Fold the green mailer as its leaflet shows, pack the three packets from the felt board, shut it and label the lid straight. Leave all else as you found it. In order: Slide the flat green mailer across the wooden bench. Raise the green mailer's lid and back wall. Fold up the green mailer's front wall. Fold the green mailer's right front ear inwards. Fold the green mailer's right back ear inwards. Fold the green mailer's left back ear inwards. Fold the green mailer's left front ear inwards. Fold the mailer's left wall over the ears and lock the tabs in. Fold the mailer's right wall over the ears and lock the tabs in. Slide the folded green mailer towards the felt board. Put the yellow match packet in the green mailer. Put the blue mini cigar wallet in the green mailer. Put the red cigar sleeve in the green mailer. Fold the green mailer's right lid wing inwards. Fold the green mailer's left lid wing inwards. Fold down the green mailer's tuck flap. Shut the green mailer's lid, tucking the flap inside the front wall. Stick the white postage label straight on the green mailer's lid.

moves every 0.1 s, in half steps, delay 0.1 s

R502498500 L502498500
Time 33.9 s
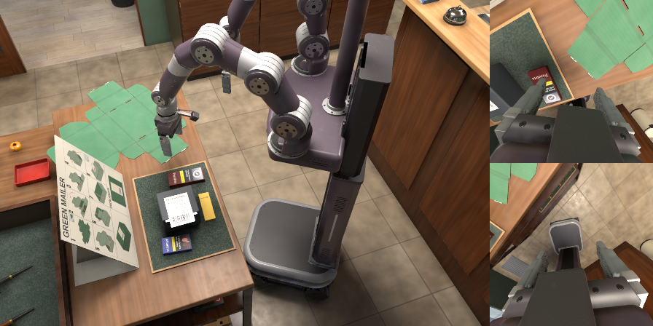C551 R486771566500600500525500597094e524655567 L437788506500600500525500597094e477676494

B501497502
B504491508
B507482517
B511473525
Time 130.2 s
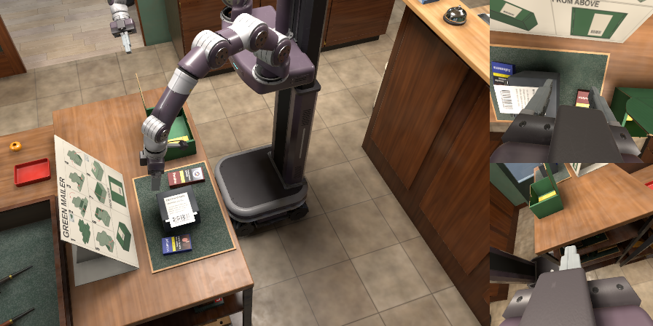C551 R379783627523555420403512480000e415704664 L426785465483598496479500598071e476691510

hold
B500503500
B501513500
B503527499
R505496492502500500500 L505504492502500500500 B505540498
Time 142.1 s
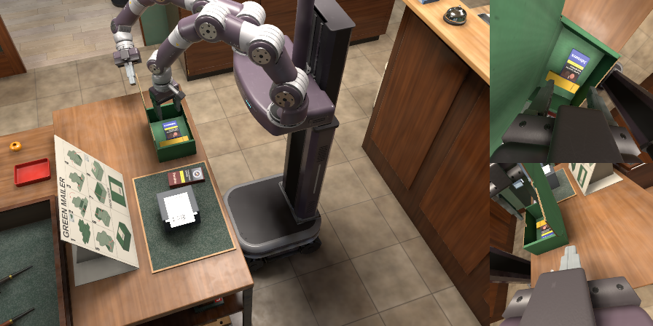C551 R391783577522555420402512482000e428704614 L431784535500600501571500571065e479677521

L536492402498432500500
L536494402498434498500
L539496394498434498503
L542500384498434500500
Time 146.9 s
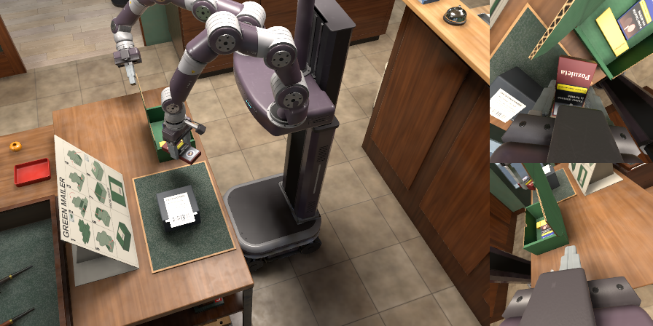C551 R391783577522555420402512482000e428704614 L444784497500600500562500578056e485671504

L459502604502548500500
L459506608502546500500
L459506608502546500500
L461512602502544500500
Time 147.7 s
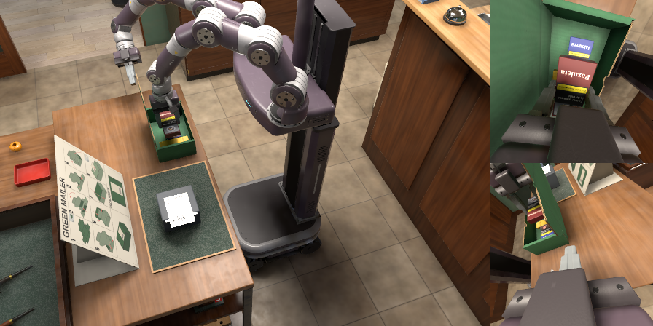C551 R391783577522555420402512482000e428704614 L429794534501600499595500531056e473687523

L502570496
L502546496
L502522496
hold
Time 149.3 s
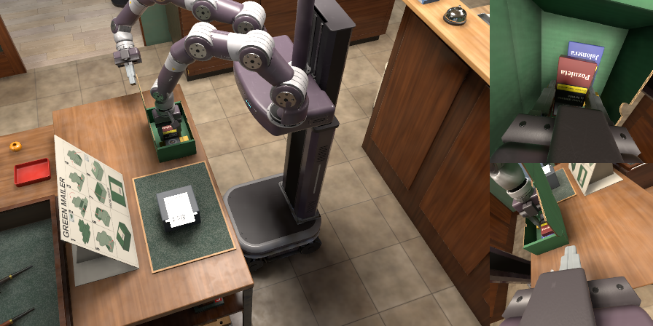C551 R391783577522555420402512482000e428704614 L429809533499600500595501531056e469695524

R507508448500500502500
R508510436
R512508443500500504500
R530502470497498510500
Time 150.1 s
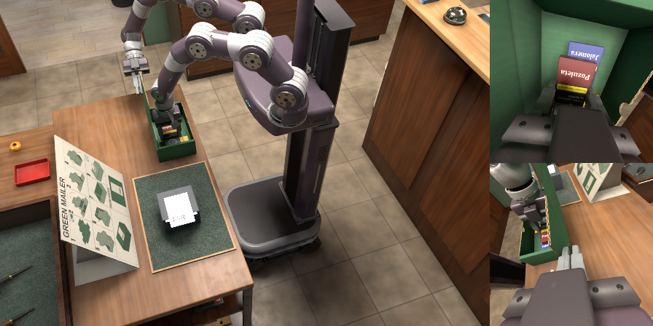C551 R401785565516554417403495478020e430696608 L429809534500600500595500531056e469695524

R532498474498492504519
R526498468503492492500
R522498463505492484510
R517496461505494486500
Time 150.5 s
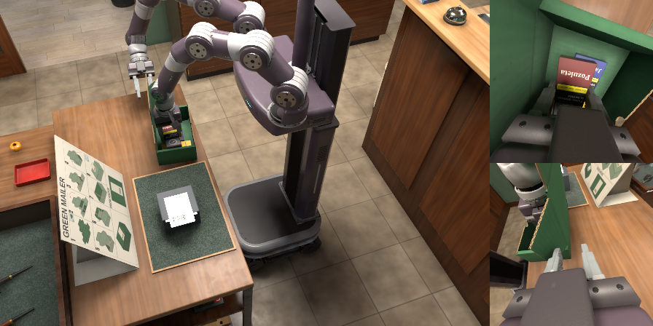C551 R406785559522554419404498472048e430695604 L429809533500600500595501531056e469695524

R514496463503494488500
R510498467
R506498468500496498497
R495498478 L504502498
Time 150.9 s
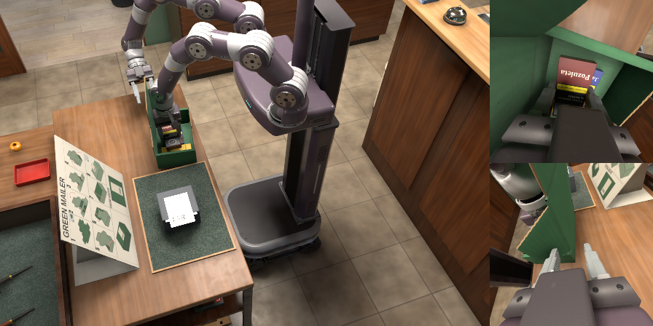C551 R408785553528554421405503469045e429695599 L428809533500600500595501532056e469695524

R487498485500500500475
R487498489
R488498493
hold
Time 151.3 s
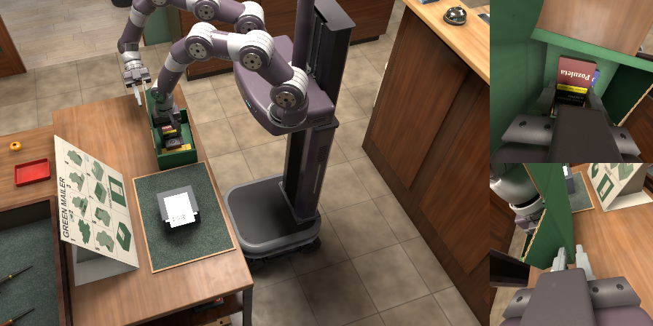C551 R405785551528554421405503468020e428697598 L428809533500600500595501532056e469695524

R498498498
hold
R502498498500500500489
hold
hold
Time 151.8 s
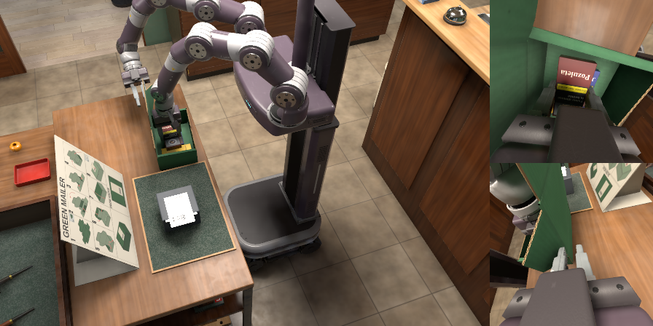C551 R404785551528554421405503468008e428698597 L428809533499600500595501532056e469695524

R502498500
R502498500500500500491
hold
hold
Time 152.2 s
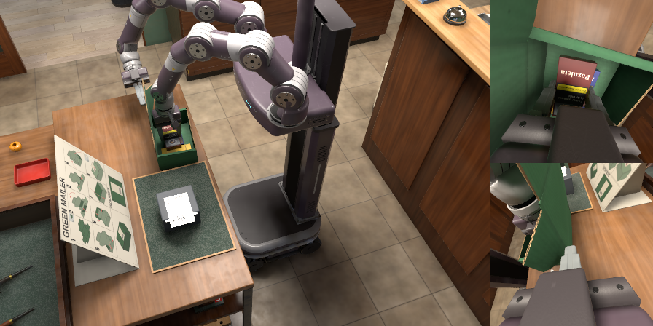C551 R404785551528554421405503468000e428698598 L429809533500600500595501531056e469695524

hold
hold
hold
R502500498
R502504498
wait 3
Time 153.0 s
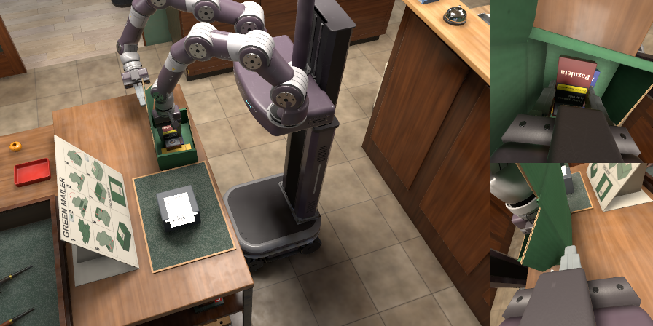C551 R404786551528554421405503468000e428698598 L429809533500600500595501531056e469695524

hold
hold
R504498496
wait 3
R502502500
R502506500
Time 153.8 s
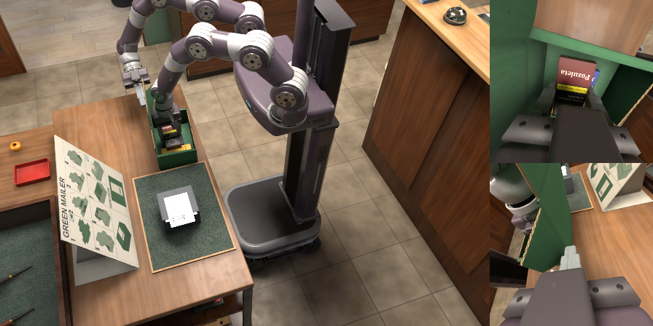C551 R405786550528554421405503468000e428698597 L429809533500600500595501531056e469695524

R502504498
R502500498
hold
hold
R502502498
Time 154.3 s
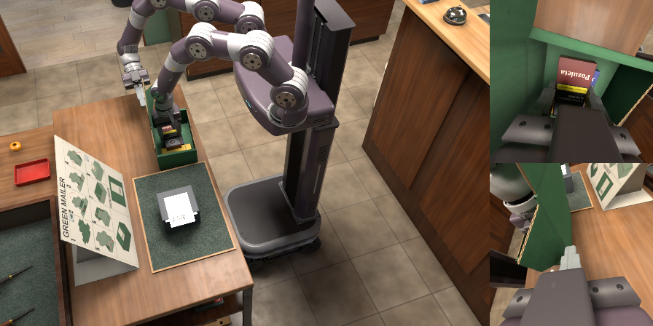C551 R405787550528554421405503468000e428699597 L429809533500600500595501531056e469695524

R502506498
hold
hold
hold
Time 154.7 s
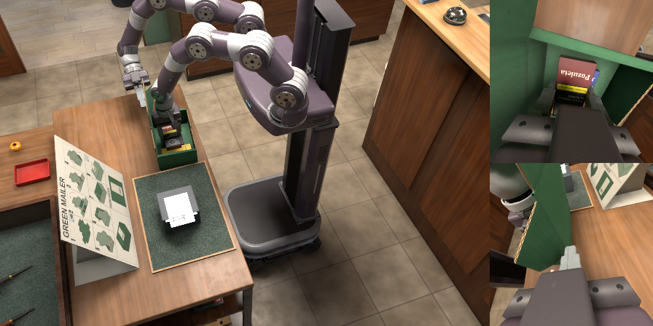C551 R405788550528554421405503468000e427700597 L429809533500600500595501531056e469695524

R502504498
R502506498
R502504500
hold
hold
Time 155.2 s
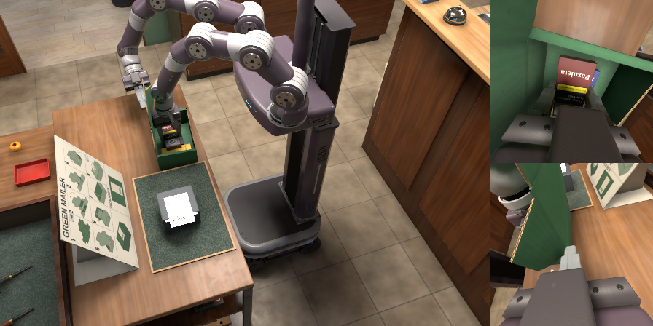C551 R404789550528554421405503468000e427701597 L429809533500600500595501531056e469695524

R504498498
hold
R502502498
R502506498
R502506498
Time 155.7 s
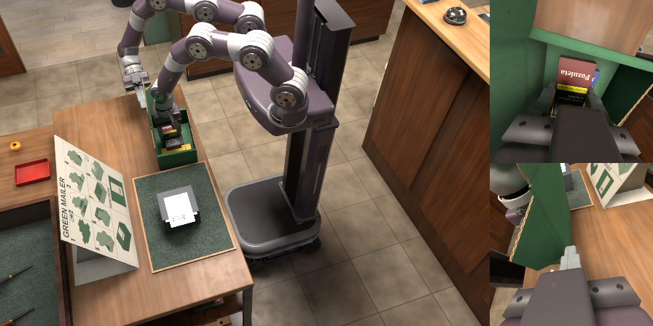C551 R405790550528554421405503468000e427702597 L429809533500600500595501531056e469695524

hold
hold
hold
R497488510 L504496498
R493480522 L504490496
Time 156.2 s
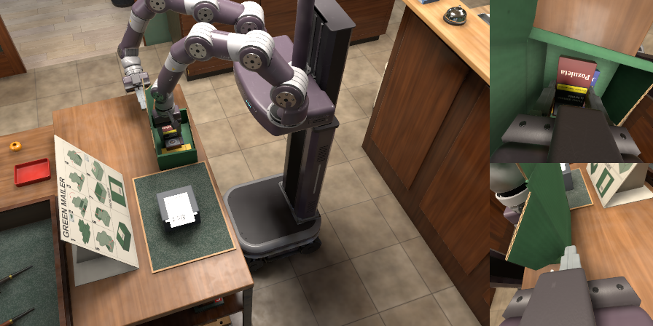C551 R405791551528554421405503468000e427701598 L429809533500600500595500531056e469695524

R492478526500502500500 L509488485500504500500
R494480524502504500500 L518492473500508500500
R501486518502512500500 L522498465500510500500
R507490514500518498500 L518500465500510500500
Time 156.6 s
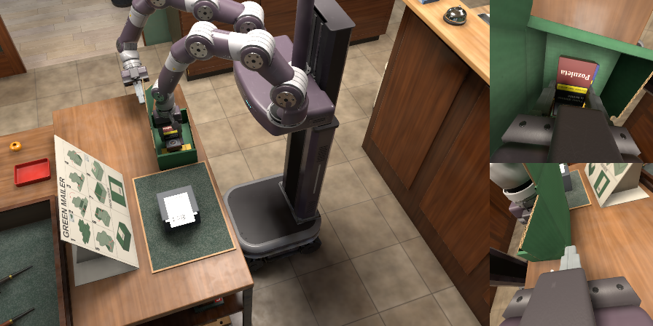C551 R402786556526555420404503471000e428698602 L431807530500600500596500528056e470692521

R511492513500524498500 L514506477500508500500
R509494511502526498510 L507508492
R508496507502516498507 L504510500500500500500
L502508500
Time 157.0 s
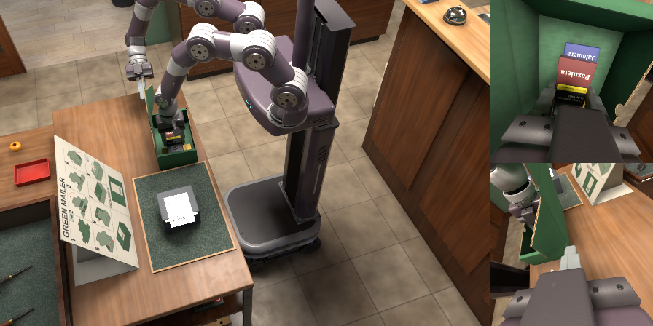C551 R404785559513555417401505488010e431693605 L433809526500600500597500524056e470693520

hold
hold
hold
hold
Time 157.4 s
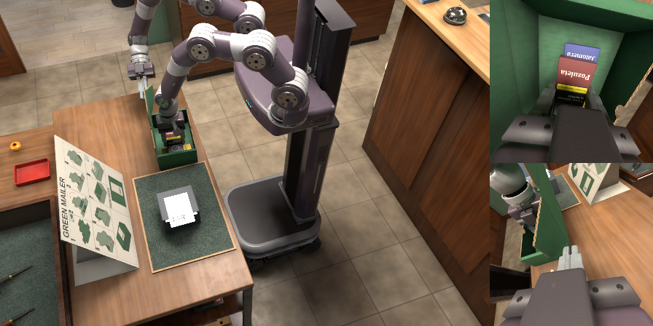C551 R404785559513555417401505488004e430693605 L433809526500600500597500524056e470693520

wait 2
R512498497497498508500
R520498495497496516510
R525498492497496518500
R525498488497496514513
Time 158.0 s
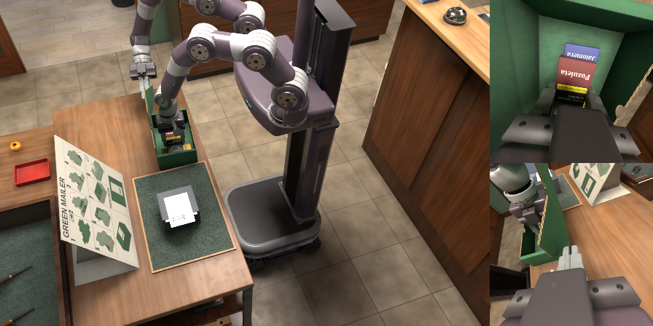C551 R406785558510554417401498486014e431692605 L433809526500600500597500524056e470693520

R523498481497494508500
R522498475500494502514
R520498469503494492500
R518498465503494486510
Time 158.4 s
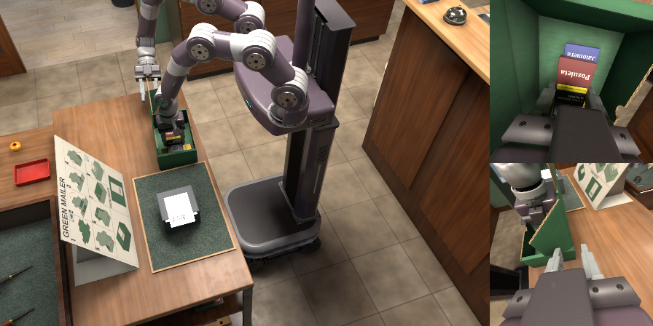C551 R411785555511554417402494483038e432690601 L433809526500600500597500524056e470693520

R514498463503492486500
R510498465503494488500
R506496466500496494500
R502496468500496498497
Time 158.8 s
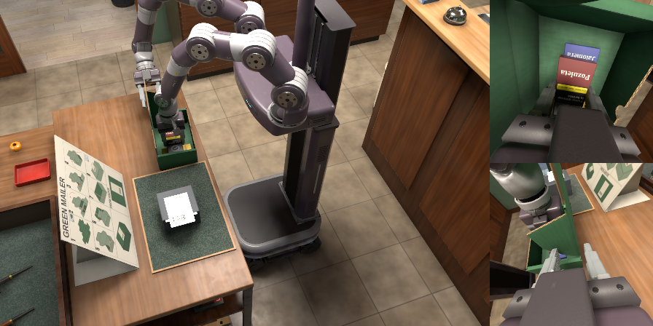C551 R413785547520555419403503478049e431691595 L433809526499600500597501524056e470693520

R491498479
R485500489
R484500493500500500474
R486500495
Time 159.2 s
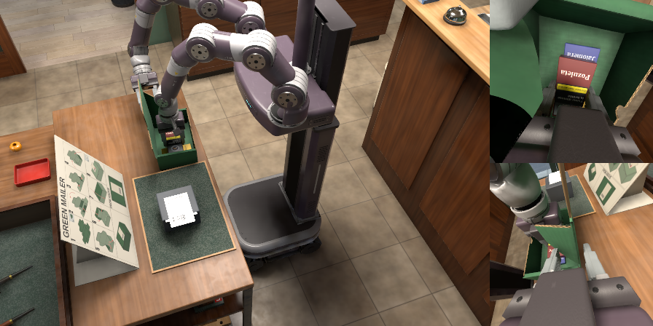C551 R411785544522554419403504476032e431693593 L433809526499600500597501524056e470693520

R492500495
R498500498500502502500
hold
R500500498500500500490
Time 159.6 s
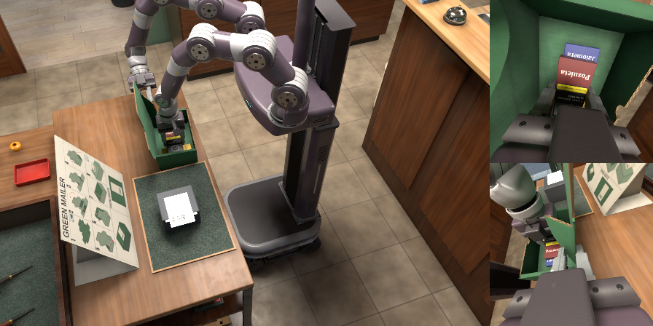C551 R410785543522554419403503476020e430693593 L433809526499600500597501524056e470693520

R500500498500500500500
R502500498500502500497
hold
hold
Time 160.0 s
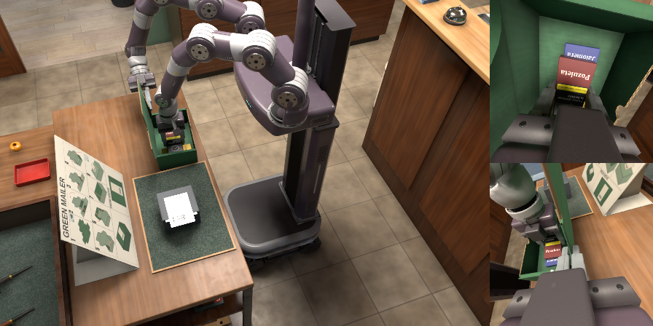C551 R410785543522554419403504476007e430693593 L433809526499600500597501524056e470693520

hold
R500498498502500502495
hold
R500498498500500500500
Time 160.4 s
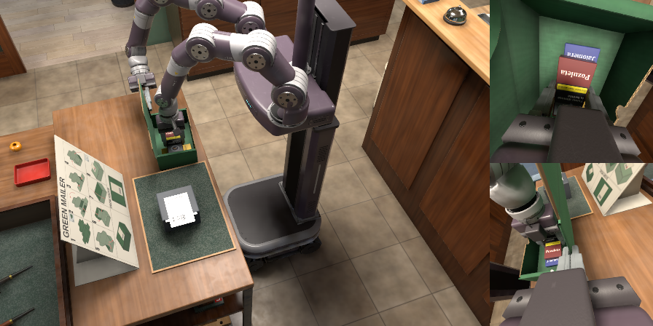C551 R410785543522554419403503476005e430693593 L433809526499600500597501524056e470693520

hold
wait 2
R500502498
R500506498
R502508498
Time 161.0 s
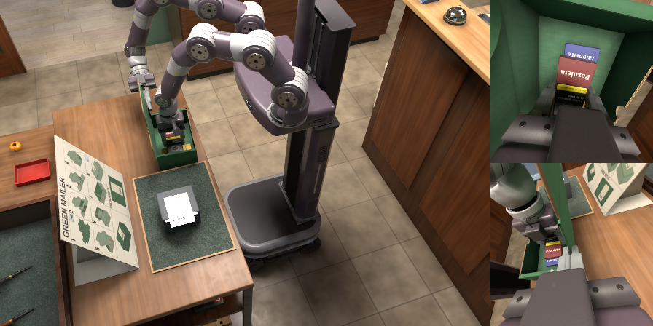C551 R410785543523554419403504475004e430694593 L433809526499600500597501524056e470693520

hold
hold
L504508498500500498510
hold
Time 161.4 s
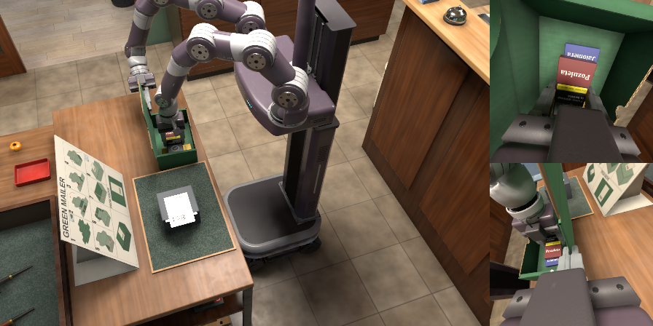C551 R410785543523554419403503475004e430694593 L433809526500600500597500524060e469694520

hold
hold
L500478498
L502438498
